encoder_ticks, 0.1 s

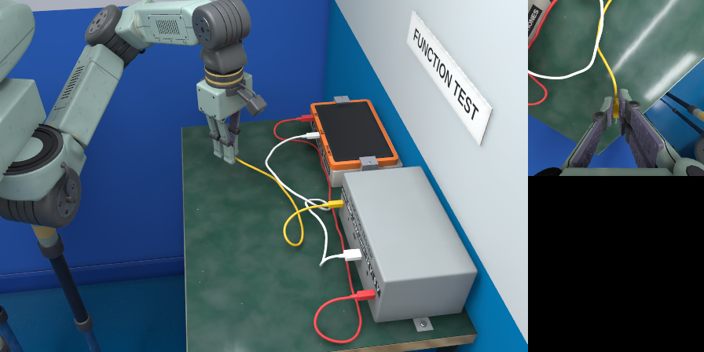R joints -84 111 56 115 55 109 -8, 550 114 75, 0 -1 -100, -59 -81 1, 9. Torso joints 619. Base. Camera 698 -650 685, -8 75 -66, 99 10 0
1093,3305,2680,3359,2669,3289,1956,9,619,0,0,2048

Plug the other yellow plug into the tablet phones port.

1149,3322,2692,3271,2693,3325,2289,0,619,0,0,2048
